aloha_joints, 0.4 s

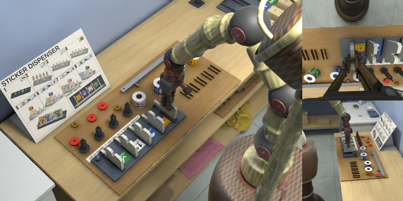R joints 9 2 35 109 1 29 -4, 491 -66 113, 7 0 -100, 10 100 1, 11. Torso joints 246. Base. Camera -101 821 1492, 38 -49 -79, -80 -60 -1
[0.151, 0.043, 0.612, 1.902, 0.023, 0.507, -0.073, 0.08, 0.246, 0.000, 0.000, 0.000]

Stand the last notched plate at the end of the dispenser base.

[0.156, 0.044, 0.612, 1.902, 0.023, 0.506, -0.078, 0.00, 0.246, 0.000, 0.000, 0.000]
